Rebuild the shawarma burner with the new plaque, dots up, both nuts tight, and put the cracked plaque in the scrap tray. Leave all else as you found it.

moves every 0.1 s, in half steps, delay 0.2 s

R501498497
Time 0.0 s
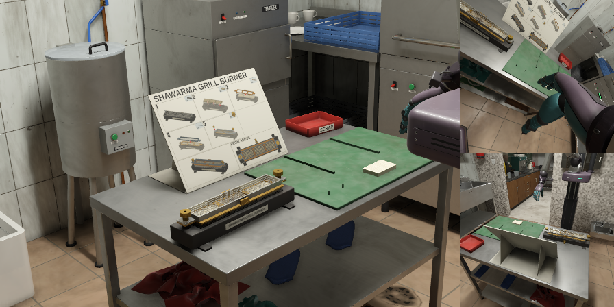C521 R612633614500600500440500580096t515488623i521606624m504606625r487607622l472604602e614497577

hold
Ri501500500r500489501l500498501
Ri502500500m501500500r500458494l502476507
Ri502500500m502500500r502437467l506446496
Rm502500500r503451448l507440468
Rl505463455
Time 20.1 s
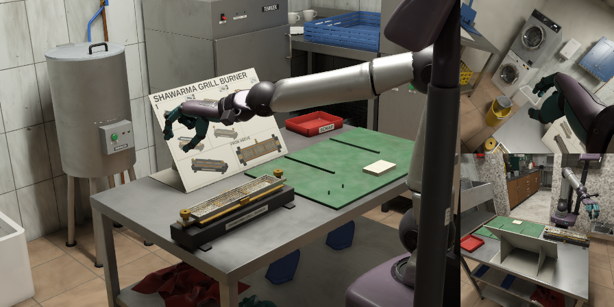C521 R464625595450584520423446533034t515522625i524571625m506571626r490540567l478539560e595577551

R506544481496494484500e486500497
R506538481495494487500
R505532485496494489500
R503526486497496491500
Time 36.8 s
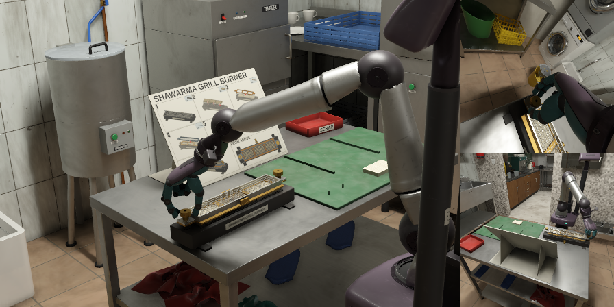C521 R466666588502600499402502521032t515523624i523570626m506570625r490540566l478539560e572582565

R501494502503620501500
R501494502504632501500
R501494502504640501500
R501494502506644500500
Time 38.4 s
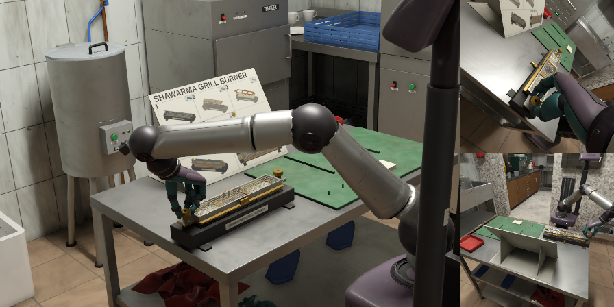C521 R465665589500600500559500581019t515530624i524563625m506564625r490540564l479539557e537601544

R503498497500344500500t501513497i498494498m499495498r500500497l501501498
R503498497501348502500t501515496i498493498m499494498r500501497l500501498
R503498497503358503500l500500498
R503498497501368504500t501514496r500501498l500500498
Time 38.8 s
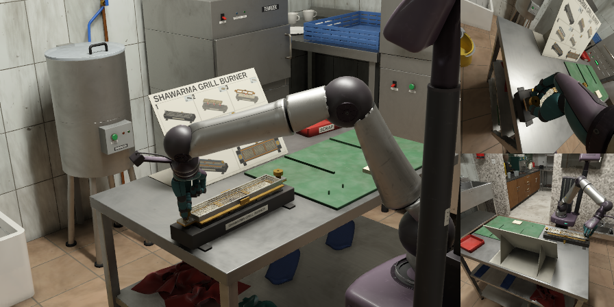C521 R465665589501600499489501599019t515529624i524562625m506563625r490540560l479540555e555588545

R504498499501378504500l500501498
R502498499501386502500
R503498501501392502500r499501499
R503498501501394502500
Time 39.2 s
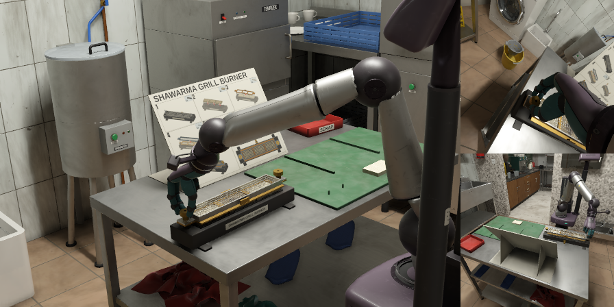C521 R465665588501600499425502566018t515530624i523563625m505564625r490541557l479541552e569582553

R503498501499394503500
R503498501499392503500t501513496r500501499
R500498500497380503500
R500498500497366503500e474560639
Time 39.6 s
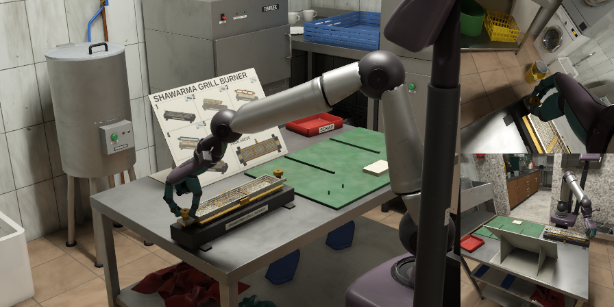C521 R466665588502600501401502515018t515530624i523563625m505564625r490542557l478541551e573582565

R500498500495352504500
R503496501495346504500
R503496501494344502500t501516496i500495499m501497499r500501500l500501500
R501498502496348501500
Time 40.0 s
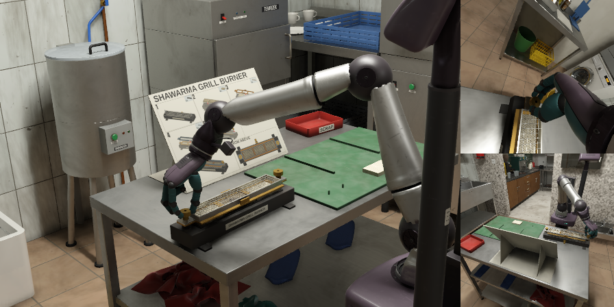C521 R465665588502600502413502451018t514528624i523561625m505562624r490542556l478541551e570589583

R501498502496378499500
R503500501497414499500t500513496i499496498m500498499
R502500499497446499500t499505499i499498499m500499500
R502498499499464498500t499498500i499500500m500501500
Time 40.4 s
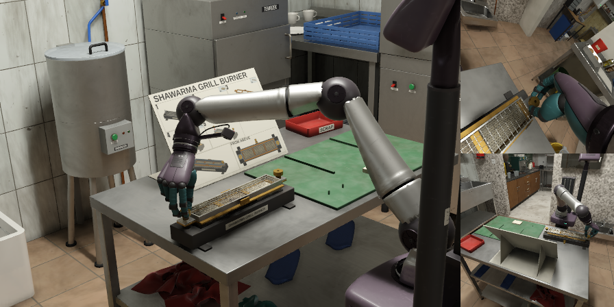C521 R465665588500600501474501404019t516528625i524561625m506562625r490543556l478542551e555605598

R502498499500478500500t499496500i500502500m500503500
Rt499495500i500504500m500505500
Rt499496500i500508500m500505500r500499502l501498502
Rt500498500i500506500m500504500r500497504l500499503
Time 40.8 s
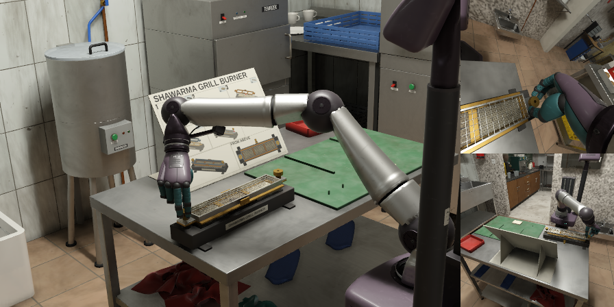C521 R465665588500600500499500400023t516525625i524563625m506564625r490543556l478542551e548611598

Rt500501500r500498507l501498505
Rr500500504l500499503
R503500501500504500500r500500504
R503498501500538500500l500500502
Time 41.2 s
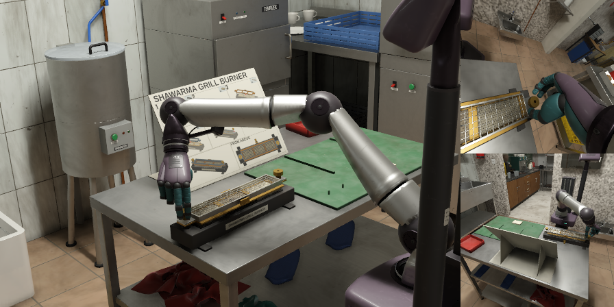C521 R465665588500600500501500400032t515522625i524570625m506569625r490540561l478541554e548611598

R503498501500580500500r500499503
R504496501500616500500
R504498501498636501500l500500502
R504498501498644501500
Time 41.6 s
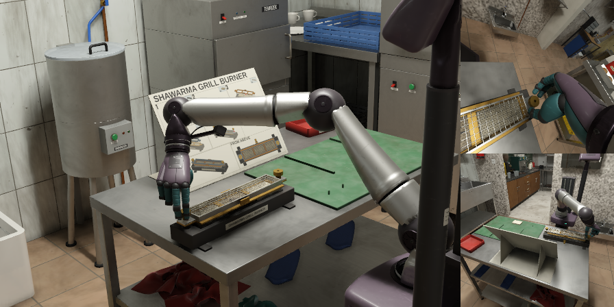C521 R465665588500600501486501401031t515524625i524570625m506570625r490540565l478540557e552608598

R504500501499646503500
R505500502501644502500l501499501
R504498501501640502500
R503496501501630504500
